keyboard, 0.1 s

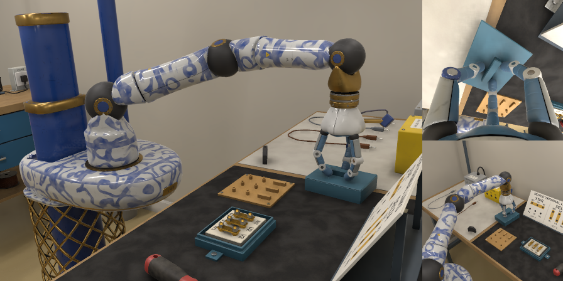R 273 354 837, 0 100 0, -65 0 -76, 34, tips 0 -25 147, 22 12 147, -22 13 147. Base. Camera 402, -2 31 95, 100 5 0

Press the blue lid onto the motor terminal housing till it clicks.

> x11
